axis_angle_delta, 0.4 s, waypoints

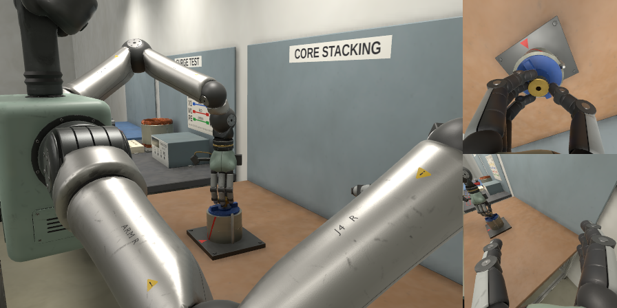R 527 -445 300, 61 72 -33, 75 -66 -4, 126, tips 0 -75 145, 23 74 147, 0 74 147, -23 74 147. L 521 126 137, 1 0 -100, 64 77 1, 30, tips 0 22 145, 23 -13 145, 0 -26 147, -23 -13 144. Base. Camera -37 -800 499, 52 83 -21, 85 -53 -1

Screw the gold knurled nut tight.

right position: 0.0 0.0 0.0; rotation: -0.65 -0.76 0.04 0.1
left position: -0.2 -0.1 0.1; rotation: 0.01 0.01 -1.00 51.7; gripper: 1.6; thumb: 0.0 -1.0 -0.3; index: 0.0 -0.2 0.0; middle: 0.0 1.2 -0.3; ring: 0.0 -0.3 0.0
base: 0.0 0.0 0.0
